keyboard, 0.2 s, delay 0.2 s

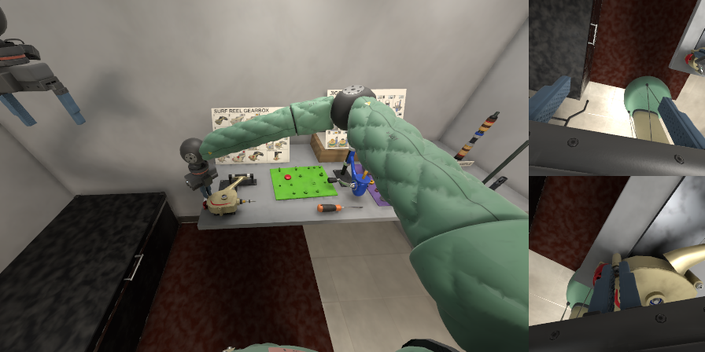R -234 547 512, 0 100 0, 67 0 74, 8. L -532 196 438, 0 100 0, 100 0 7, 110. Base. Head -4 41. Camera 1430, 0 66 75, 100 0 0

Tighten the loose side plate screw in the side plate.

R> e23 x8
